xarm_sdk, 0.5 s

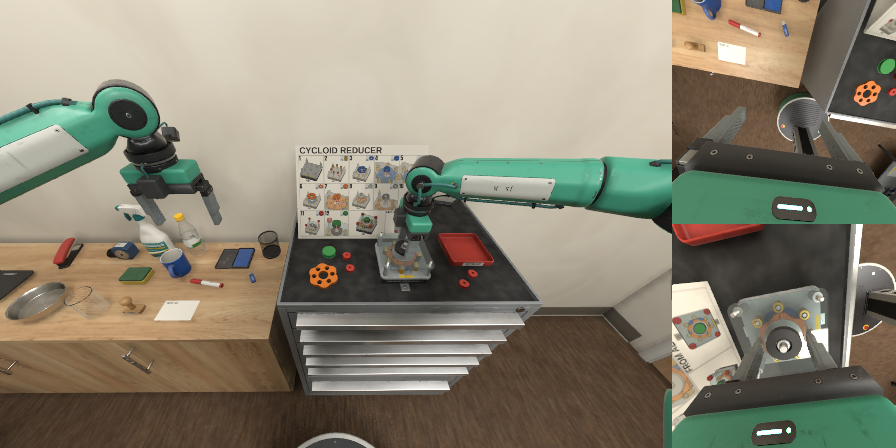R 569 -195 92, 0 1 -100, -100 0 0, 64. L 510 305 237, 0 0 -100, 0 -100 0, 110. Base. Camera 141 0 530, 76 -1 -65, -1 -100 0
right.set_servo_cartesian([569.4, -195.2, 91.6, 179.8, 0.5, -90.2])
right.set_gripper_position(495)
left.set_servo_cartesian([510.5, 305.5, 236.6, 180.0, 0.2, 0.0])
left.set_gripper_position(850)
base.move(0.0, 0.0, 0.0)

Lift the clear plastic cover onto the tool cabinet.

right.set_servo_cartesian([569.8, -195.3, 88.5, 180.0, 0.5, -90.2])
right.set_gripper_position(309)
left.set_servo_cartesian([510.1, 305.5, 236.8, 180.0, 0.1, 0.0])
